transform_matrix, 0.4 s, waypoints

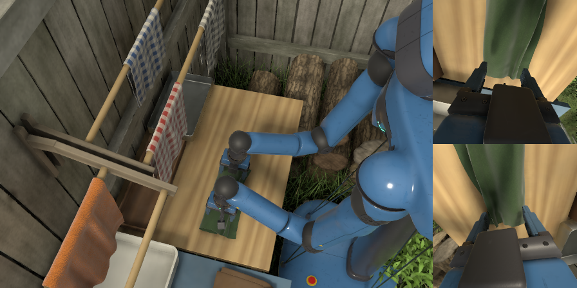R 491 -5 71, 12 -1 -99, 99 0 12, 75. L 491 166 72, 12 0 -99, -99 0 -12, 75. Base. Camera 289 687 1423, 19 -50 -85, -96 -28 -5
right matrix: 0.000 0.993 0.120 0.491 1.000 0.000 -0.005 -0.005 -0.005 0.120 -0.993 0.071; gripper: 0.075
left matrix: -0.001 -0.993 0.121 0.491 -1.000 0.001 -0.003 0.166 0.003 -0.121 -0.993 0.072; gripper: 0.075
base: 0.000 0.000 0.000

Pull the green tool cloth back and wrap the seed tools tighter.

right matrix: 0.000 0.997 0.078 0.514 1.000 0.000 0.001 0.018 0.001 0.078 -0.997 0.074; gripper: 0.092
left matrix: 0.000 -0.997 0.081 0.515 -1.000 0.000 -0.002 0.145 0.002 -0.081 -0.997 0.075; gripper: 0.092
